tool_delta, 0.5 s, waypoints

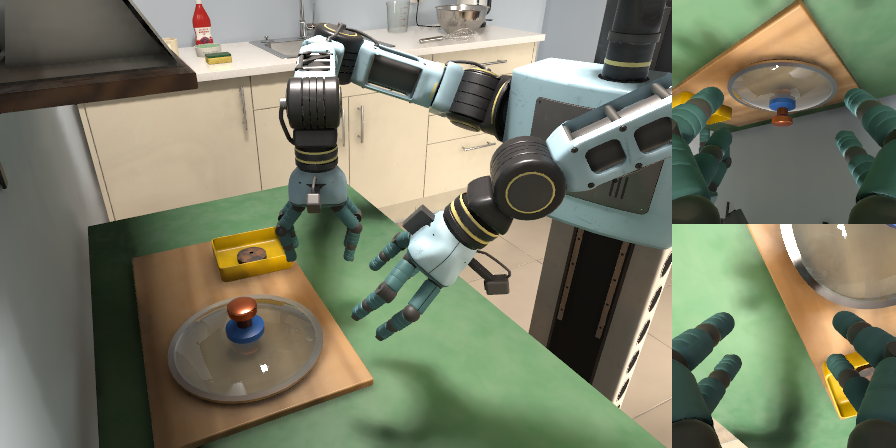R -33 395 648, 0 100 0, -100 0 2, 69, tips 18 -43 131, 19 43 131, -19 43 131, -19 -43 131. L 47 372 495, -62 76 16, -25 0 -97, 85, tips 18 51 131, 19 -51 131, -19 -50 131, -19 50 131. Base. Camera 512, -1 48 88, 100 2 0

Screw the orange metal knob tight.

done
